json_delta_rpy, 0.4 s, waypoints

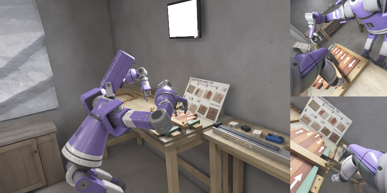R 452 -276 175, 2 0 -100, 100 -7 2, 33, tips 15 14 125, 15 80 125, 6 43 74, -10 40 66. L 458 161 174, 0 -2 -100, 30 95 -2, 32, tips 15 -14 124, 15 -80 126, 6 -44 75, -10 -40 66. Base. Camera -381 -1350 703, 46 84 -28, 86 -51 -10

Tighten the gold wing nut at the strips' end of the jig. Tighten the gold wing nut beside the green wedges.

{"right": {"position": {"x": -27.7, "y": -11.5, "z": 24.0}, "rotation": {"roll": 0.1, "pitch": 1.0, "yaw": 9.2}, "thumb": {"thumb_x": -0.3, "thumb_y": 0.7, "thumb_z": -0.3}, "index": {"index_x": 0.1, "index_y": 0.0, "index_z": 0.0}, "middle": {"middle_x": -0.2, "middle_y": 0.0, "middle_z": -0.2}, "ring": {"ring_x": 0.0, "ring_y": 0.1, "ring_z": -0.3}}, "left": {"position": {"x": -27.9, "y": 11.8, "z": 24.0}, "rotation": {"roll": 0.5, "pitch": -0.1, "yaw": 9.4}, "grip": 0.33, "thumb": {"thumb_x": 0.2, "thumb_y": -0.3, "thumb_z": 0.0}, "index": {"index_x": 0.3, "index_y": 0.5, "index_z": -0.1}, "middle": {"middle_x": 0.0, "middle_y": 0.1, "middle_z": 0.1}, "ring": {"ring_x": 0.0, "ring_y": -0.1, "ring_z": 0.3}}, "base": {"forward": 0.1, "left": 0.2, "turn_left": 0.0}}
